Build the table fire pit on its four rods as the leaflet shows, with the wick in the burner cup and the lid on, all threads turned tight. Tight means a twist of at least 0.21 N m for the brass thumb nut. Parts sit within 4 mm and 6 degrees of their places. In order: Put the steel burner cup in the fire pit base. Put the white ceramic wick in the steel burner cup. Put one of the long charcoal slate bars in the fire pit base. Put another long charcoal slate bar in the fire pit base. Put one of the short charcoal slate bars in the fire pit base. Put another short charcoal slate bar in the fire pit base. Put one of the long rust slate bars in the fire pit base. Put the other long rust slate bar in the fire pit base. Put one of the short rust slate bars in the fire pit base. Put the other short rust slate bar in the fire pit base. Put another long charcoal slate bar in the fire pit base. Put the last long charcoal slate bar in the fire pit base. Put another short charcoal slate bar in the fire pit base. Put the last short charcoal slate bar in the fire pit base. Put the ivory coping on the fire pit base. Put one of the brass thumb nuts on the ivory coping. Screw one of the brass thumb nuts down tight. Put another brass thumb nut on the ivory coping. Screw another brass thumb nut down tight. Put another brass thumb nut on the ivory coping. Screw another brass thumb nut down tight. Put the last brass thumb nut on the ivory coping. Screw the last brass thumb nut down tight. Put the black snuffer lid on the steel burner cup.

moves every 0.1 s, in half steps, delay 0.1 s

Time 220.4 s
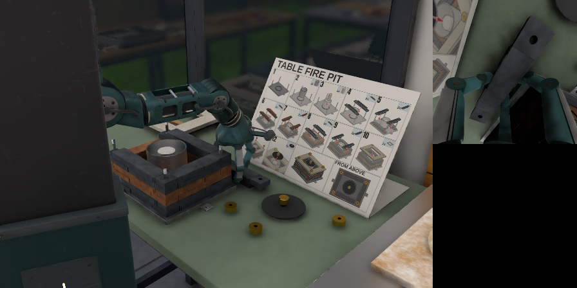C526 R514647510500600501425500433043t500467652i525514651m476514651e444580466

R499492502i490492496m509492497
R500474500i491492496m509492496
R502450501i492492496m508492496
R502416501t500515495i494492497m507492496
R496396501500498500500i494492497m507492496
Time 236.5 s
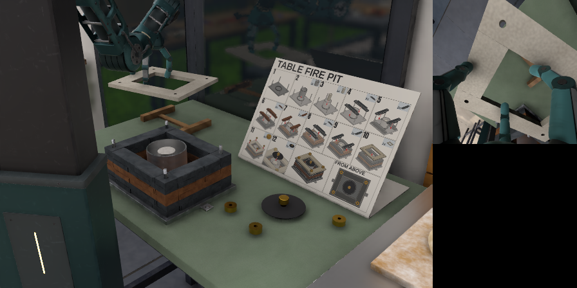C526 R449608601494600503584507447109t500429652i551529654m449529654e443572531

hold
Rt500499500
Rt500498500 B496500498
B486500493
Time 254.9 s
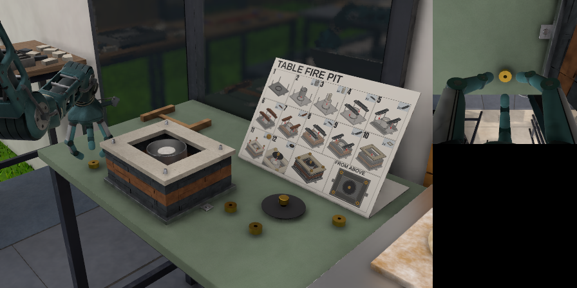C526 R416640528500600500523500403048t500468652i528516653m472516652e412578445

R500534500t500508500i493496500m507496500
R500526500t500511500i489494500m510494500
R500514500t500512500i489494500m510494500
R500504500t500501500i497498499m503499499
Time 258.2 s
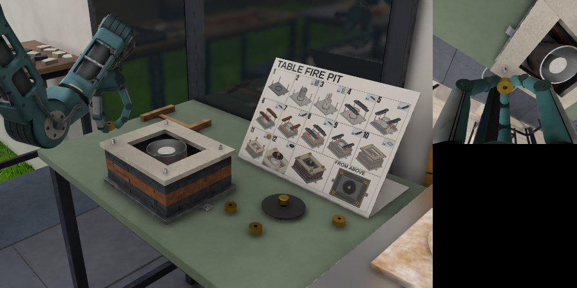C526 R437609505500600500575500434023t500480651i517510651m483510651e422579440

R500520513
R501520511
R502520508
R500520504
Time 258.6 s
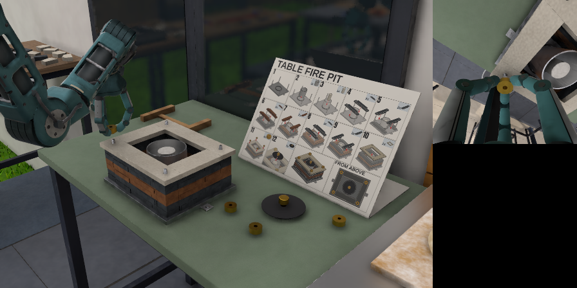C526 R437612507500600500575500434023t500480651i517510651m483510651e422579441

R501518502
R500516500
R500512500
R500512500
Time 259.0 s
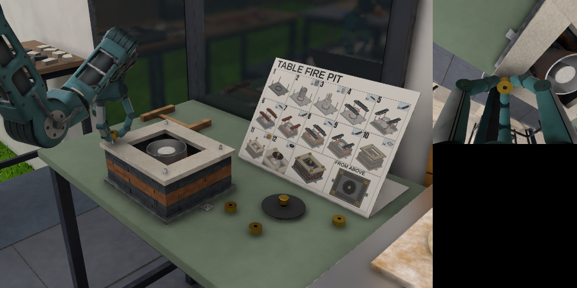C526 R437617508500600500575500434023t500480651i517510651m483510651e422579440

hold
hold
hold
R498500501500536500500
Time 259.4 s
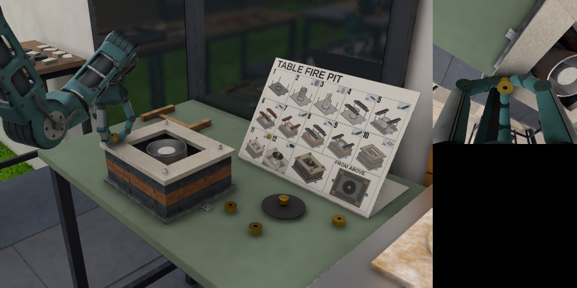C526 R437618508500600500575500434023t500480651i517510651m483510651e422579440

R500500500500572500500
R500500500500590500500
R500500500500592500500t500512495i485490492m515490492
R500500500502594499500t500504499i494497498m505497498
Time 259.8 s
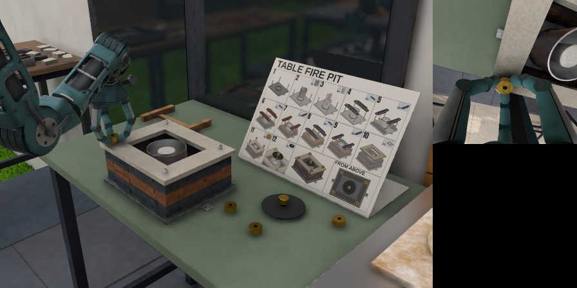C526 R437618508500600500543500410023t500480651i517510651m483510651e418581435

R500500500502586499500t500499500i501500500m499500500
R498500501500556500500
R498502501500514500500t500498499i501501499m499501499
R500500500500458500500t500498500i501501500m498501500
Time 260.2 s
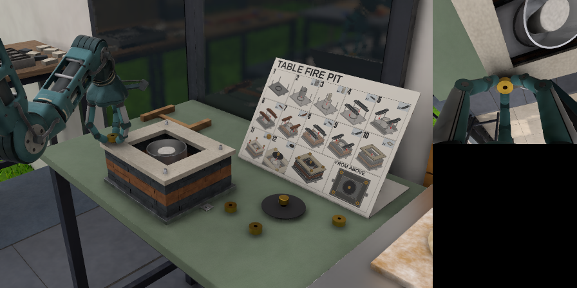C526 R437618508500600500488500401026t500479651i519511652m481511652e415583432

R499500498500414500500t500494500i505503500m495503500
R500498500500390500500t500493501i508505501m493504501
R500498500500384500500t500494501i507504501
R501498502500384500500t500496501m496502501
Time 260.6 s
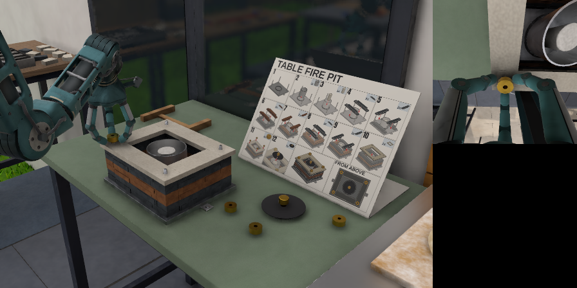C526 R437618508500600500536500407037t500473651i523513652m477513651e418582434

R501498502500392500500
R501496502500432500500
R500498500498474501500t500499500
R499500498498496501500
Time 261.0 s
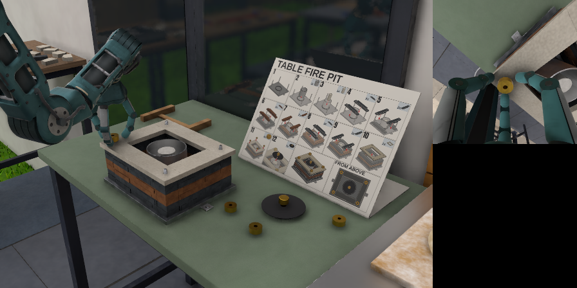C526 R437618508500600501588500452045t500470652i527516653m473515652e423578443

hold
R507500501
R538500507
R567500509
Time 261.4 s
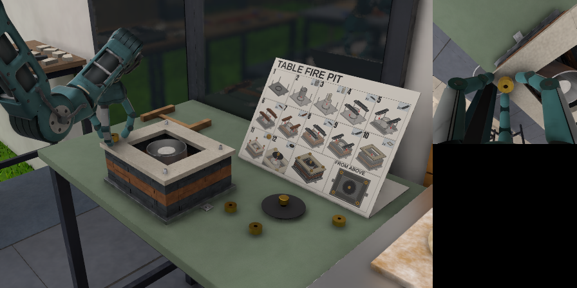C526 R437618508500600500589500454045t500469652i527516653m473515652e424578443

R567500493
R546500468
R512500446t500504499
R479500441
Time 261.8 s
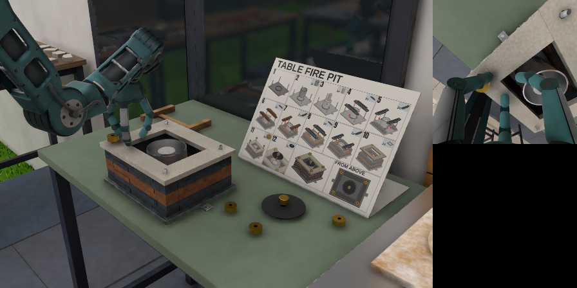C526 R448618508500600500589500454047t500467653i527516653m473515652e429576445

R454500457
R444500489t500497501
R461502528t500498501
R489504554
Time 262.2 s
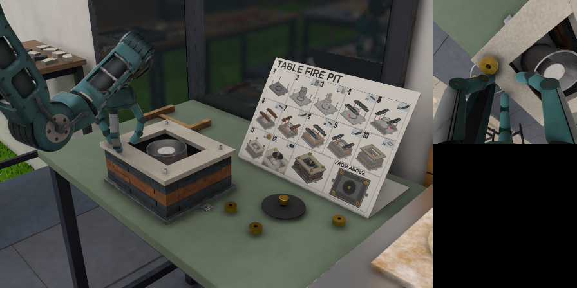C526 R443617498500600500589500454044t500471652i527516653m473515652e424579438

R522502557t500498501
R550500546
R556502511t500505499
R545500473t500507498
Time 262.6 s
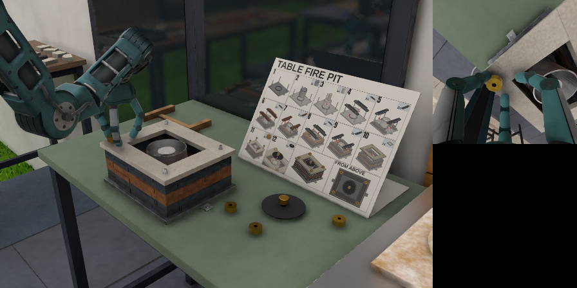C526 R444618508500600500589500454049t500463654i527516653m473515652e427576445

R512498448t500506498
R481498440t500505499
R454500457
R446502489t500498501
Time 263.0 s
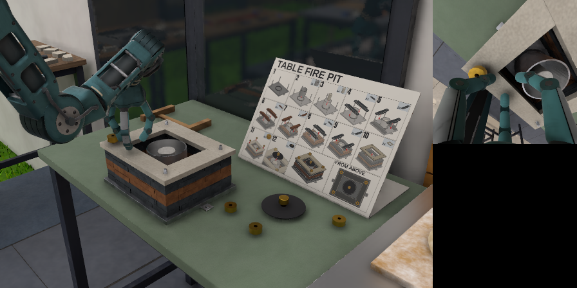C526 R449618501500600500588500453043t500473651i527516653m473515652e427578440

R463502529t500497501
R490502553
R523500556t500497501
R550500546
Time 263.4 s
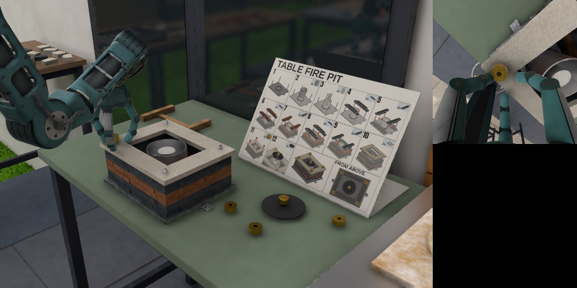C526 R440618503500600499589500454046t500468653i527516653m473515652e424579441

R556502511
R546502475t500507498
R514500447t500506498
R482498437t500505498
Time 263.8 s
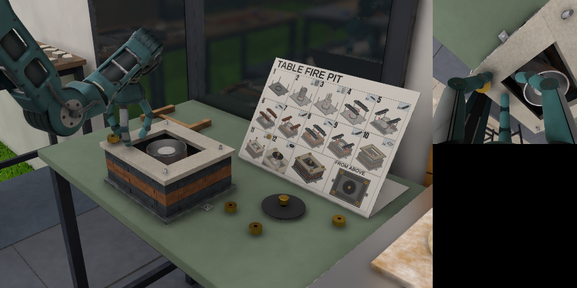C526 R448618508500600500589500454047t500466653i527516653m473515652e429576445

R455500454
R446502489t500497501
R463502529t500497501
R490502553t500497501
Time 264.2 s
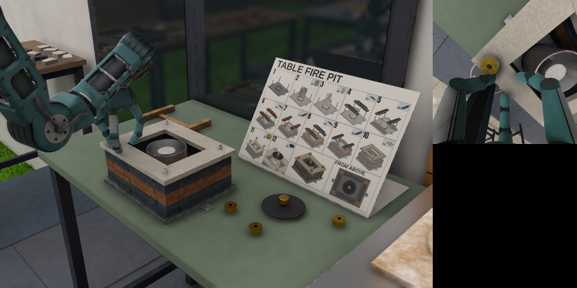C526 R444618498500600500589500453043t500472651i527516653m473515652e424580438

R523500556
R550500546
R556502511
R545500473t500507499
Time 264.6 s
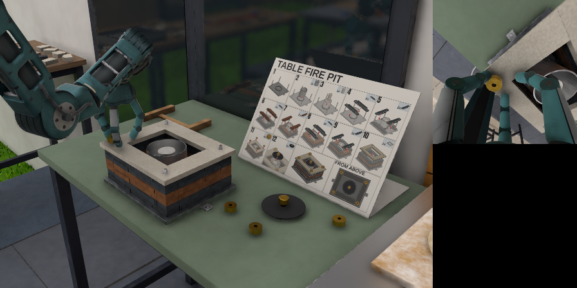C526 R442618507500600500589500454049t500463653i527516653m473515652e427576445

R514498447t500506499
R483498439
R455500456
R446502489
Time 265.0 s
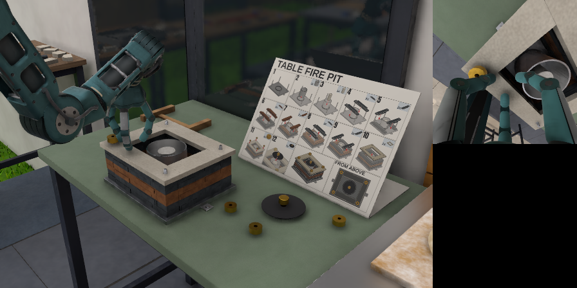C526 R449618501500600500588500453042t500473651i527516653m473515652e427578440

R463502527t500497500
R488502552
R513500561t500497501
R524500557t500500501
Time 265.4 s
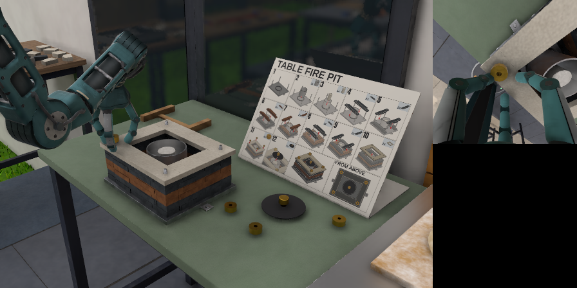C526 R440619501500600499589500454044t500471652i527516653m473515652e424579441

R499502523t500503500
R467500490
R466498480
R483498489
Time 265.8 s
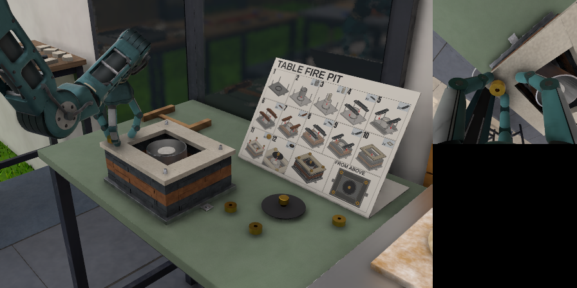C526 R440619509500600499589500454046t500468653i527516653m473515652e425577444

hold
hold
hold
hold
